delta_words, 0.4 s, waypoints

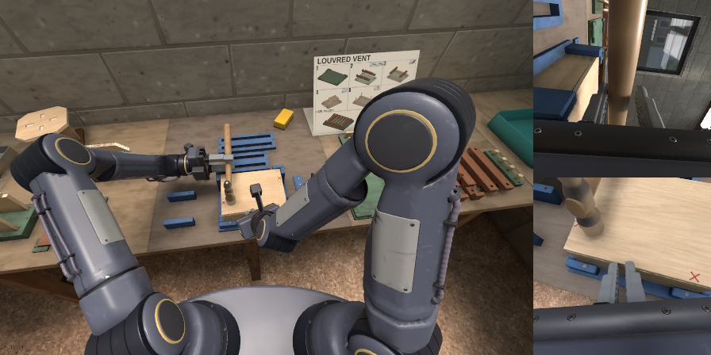R -46 617 325, -31 74 59, 89 0 46, 8. L -115 571 483, 100 0 7, 0 -100 3, 33. Base. Head 0 53. Camera 700, 0 80 60, 100 0 0

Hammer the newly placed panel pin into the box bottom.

R left 1 down 1 away 1 tipaway 0 open 1 L right 1 near 36 tipaway 0 close 1 B500500500
